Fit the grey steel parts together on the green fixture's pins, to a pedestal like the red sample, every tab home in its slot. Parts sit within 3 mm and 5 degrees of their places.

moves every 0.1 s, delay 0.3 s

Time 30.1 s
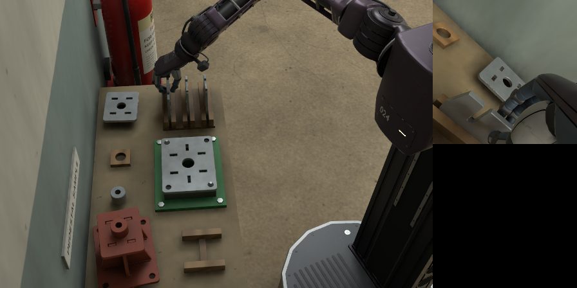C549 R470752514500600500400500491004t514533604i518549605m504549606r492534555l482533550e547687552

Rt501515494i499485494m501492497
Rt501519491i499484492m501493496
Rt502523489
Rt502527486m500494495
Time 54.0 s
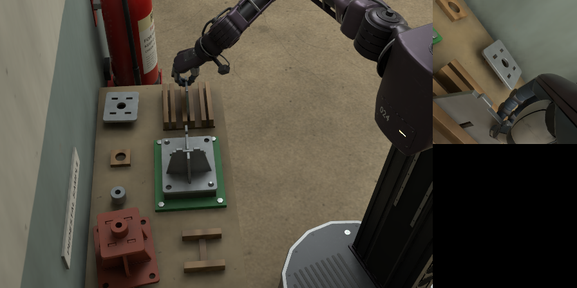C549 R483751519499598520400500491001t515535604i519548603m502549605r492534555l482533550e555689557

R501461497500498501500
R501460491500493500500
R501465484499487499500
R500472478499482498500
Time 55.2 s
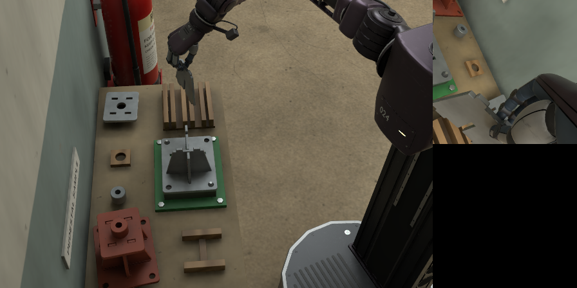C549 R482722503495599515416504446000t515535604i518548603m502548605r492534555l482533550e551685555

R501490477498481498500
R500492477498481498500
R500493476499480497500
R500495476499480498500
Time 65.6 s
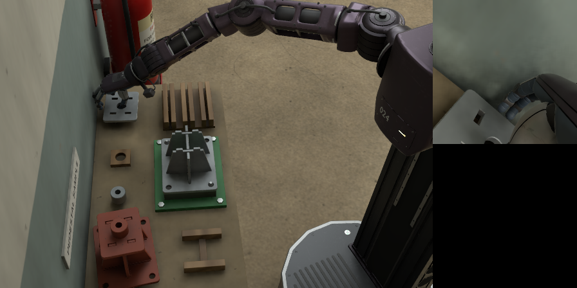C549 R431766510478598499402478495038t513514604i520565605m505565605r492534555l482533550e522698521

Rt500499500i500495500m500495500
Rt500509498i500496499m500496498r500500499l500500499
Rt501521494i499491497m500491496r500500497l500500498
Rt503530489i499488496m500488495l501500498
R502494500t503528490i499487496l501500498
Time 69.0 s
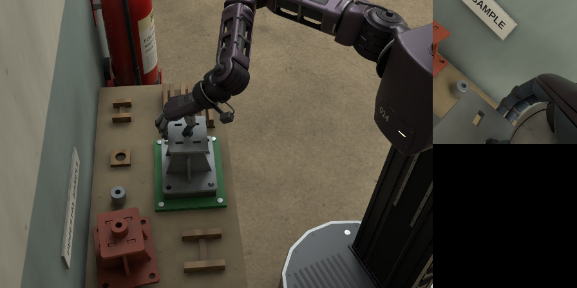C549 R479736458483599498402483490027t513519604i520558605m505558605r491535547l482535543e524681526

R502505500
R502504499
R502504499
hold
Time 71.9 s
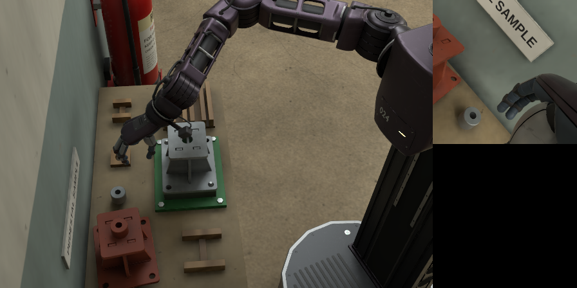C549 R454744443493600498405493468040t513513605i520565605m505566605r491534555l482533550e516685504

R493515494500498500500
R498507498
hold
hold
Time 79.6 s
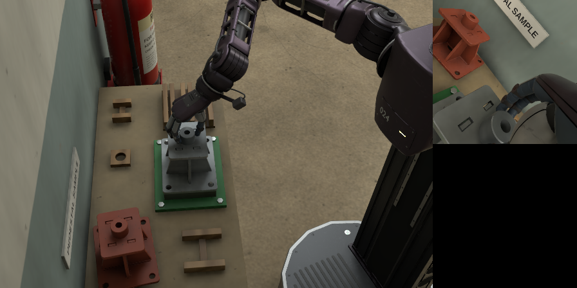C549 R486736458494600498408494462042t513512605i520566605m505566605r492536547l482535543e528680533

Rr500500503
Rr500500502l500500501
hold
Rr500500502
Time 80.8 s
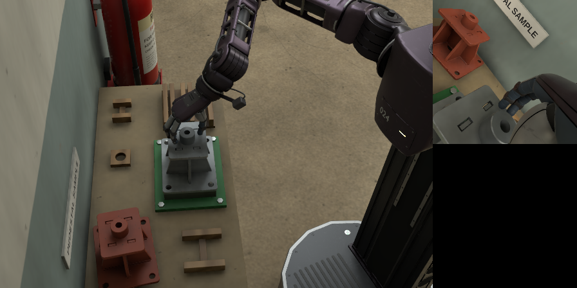C549 R486735458494600497408494462050t513508605i520571605m505571605r492534556l482533550e528679533

R529473502
R540477504
R544478504e511490513
R538481504500500500500e510488510
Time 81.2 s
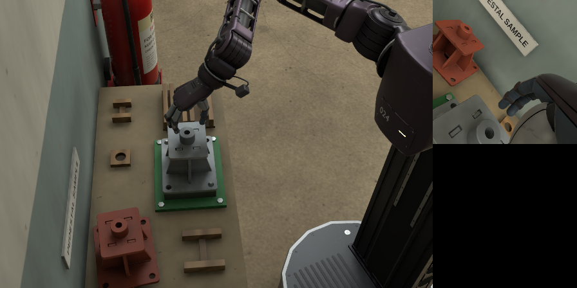C549 R489724459494600497408494462050t513508605i520571605m505571605r492534556l483533550e531676535

R529486502e507489506
R518492501e505492504
R508497500
hold
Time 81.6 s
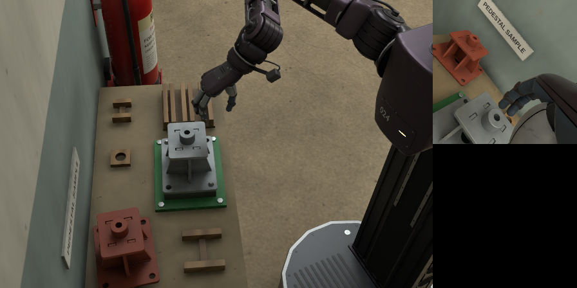C549 R505716460493600497408493462050t513508605i520571605m505571605r492534556l483533550e535672539

hold
hold
hold
R501500498
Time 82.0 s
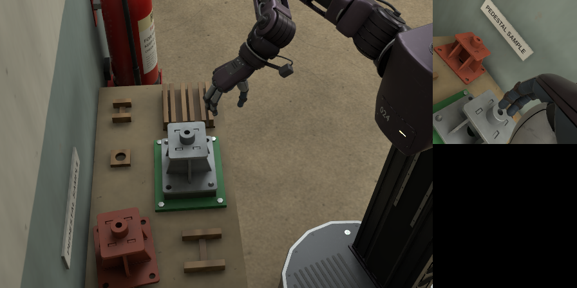C549 R508714461494600497408493462050t513508605i520571605m505571605r492534556l483533550e535671539

hold
hold
hold
hold
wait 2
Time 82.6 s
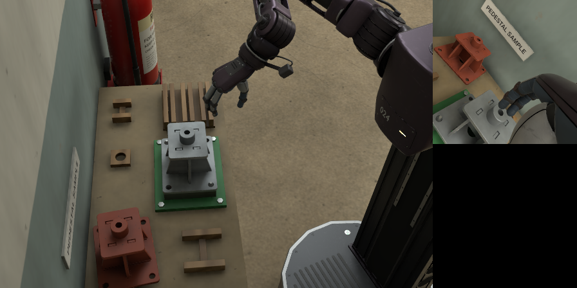C549 R508714460494600497408493462050t513508605i520571605m505571605r492534556l483533550e535671539

hold
hold
hold
hold
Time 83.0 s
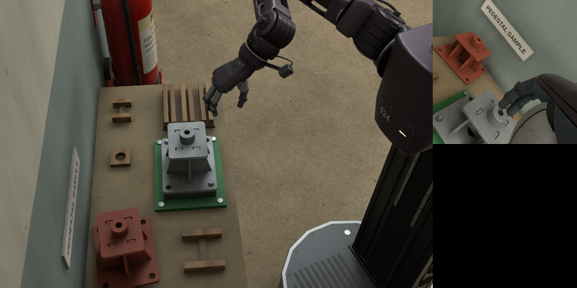C549 R508714460494600497408493462050t513508605i520571605m505571605r492534556l483533550e535671539

hold
hold
hold
hold
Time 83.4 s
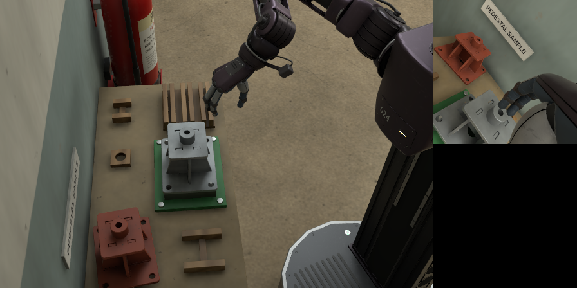C549 R508714460494600497408493462050t513508605i520571605m505571605r492534556l483533550e535671539

done
